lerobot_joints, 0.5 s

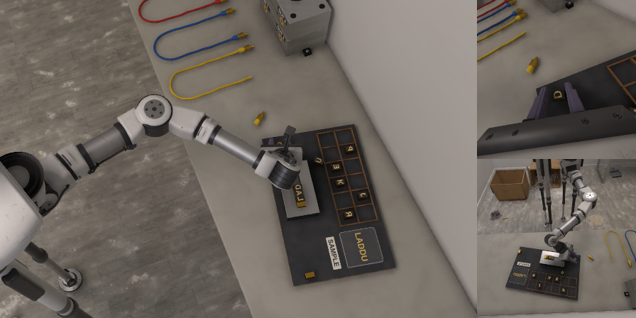R joints -1 89 99 72 129 104 -116, 859 -235 889, 49 54 -69, 74 -67 0, 33. Torso joints 622. Camera 274 -729 2444, 27 31 -91, 74 -67 -1
{"j1.pos": -0.7, "j2.pos": 89.4, "j3.pos": 98.6, "j4.pos": 71.8, "j5.pos": 129.0, "j6.pos": 104.3, "j7.pos": -116.4, "grip.pos": 30, "t1.pos": 622.0}

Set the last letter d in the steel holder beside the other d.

{"j1.pos": -0.8, "j2.pos": 89.4, "j3.pos": 98.5, "j4.pos": 71.8, "j5.pos": 129.1, "j6.pos": 104.4, "j7.pos": -116.4, "grip.pos": 12, "t1.pos": 621.7}
